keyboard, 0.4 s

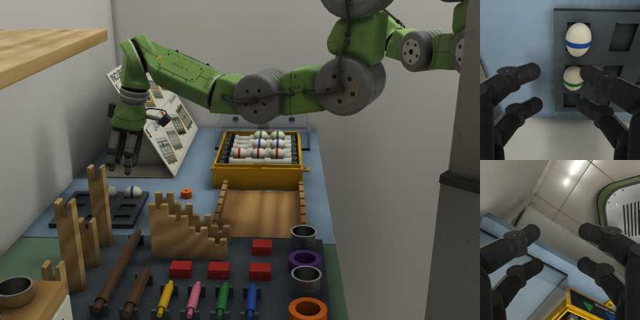R 316 374 1581, 0 100 0, 51 0 -86, 34, tips 18 -25 147, 18 25 147, -18 25 147, -18 -25 146. L -275 438 1184, -23 97 1, -5 0 -100, 35, tips 19 25 146, 18 -26 147, -18 -25 146, -18 25 146. Base. Camera 1363, -1 34 94, 100 2 0

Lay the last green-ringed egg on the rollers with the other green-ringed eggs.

L> a42 f23 s16 l1 x1
